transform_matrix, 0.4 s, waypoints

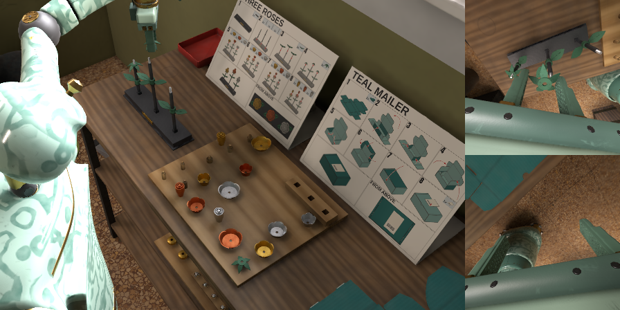R 520 -358 225, 0 0 -100, 0 -100 0, 110. L 294 678 261, -1 0 -100, -13 -99 0, 43. Base. Camera 308 -577 1127, 11 67 -73, 99 -17 -1
right matrix: 1.000 0.000 0.000 0.520 0.000 -1.000 0.003 -0.358 0.000 -0.003 -1.000 0.225; gripper: 0.110
left matrix: 0.992 -0.126 -0.007 0.294 -0.126 -0.992 0.001 0.678 -0.007 -0.001 -1.000 0.261; gripper: 0.043
base: 0.000 0.000 0.000

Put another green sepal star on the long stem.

right matrix: 1.000 0.000 0.000 0.521 0.000 -1.000 0.000 -0.355 0.000 0.000 -1.000 0.226
left matrix: 0.992 -0.126 -0.008 0.295 -0.126 -0.992 -0.002 0.681 -0.008 0.003 -1.000 0.259; gripper: 0.038
base: -0.004 -0.010 0.000
